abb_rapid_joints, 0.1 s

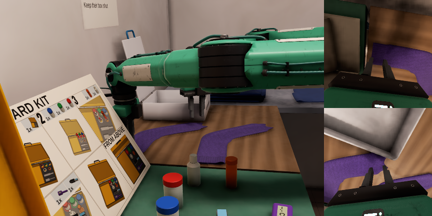R joints 86 32 -89 92 86 -87 114, 629 -130 871, 1 1 -100, -81 -59 -2, 28. L joints 91 18 -101 54 97 -82 37, 773 163 868, 0 -1 -100, 4 -100 1, 29. Torso joints 560. Base. Camera 376 978 1223, 32 -91 -28, -95 -31 -6
T_ROB_R: MoveAbsJ [85.6,31.6,-89.3,91.6,85.8,-87.4,114.1], vmax, fine, tool0;
T_ROB_R: g_MoveTo 28.5;
T_ROB_L: MoveAbsJ [91.3,18.4,-100.5,53.8,97.2,-82.2,36.8], vmax, fine, tool0;
T_ROB_L: g_MoveTo 28.5;
Set_torso [559.7];
Set_base [0.0,0.0,0.0];

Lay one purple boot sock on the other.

T_ROB_R: MoveAbsJ [84.1,30.8,-89.8,90.3,84.8,-86.5,114.2], vmax, fine, tool0;
T_ROB_L: MoveAbsJ [89.6,17.6,-100.5,52.3,96.4,-81.0,36.4], vmax, fine, tool0;
Set_base [0.0,-0.1,0.0];
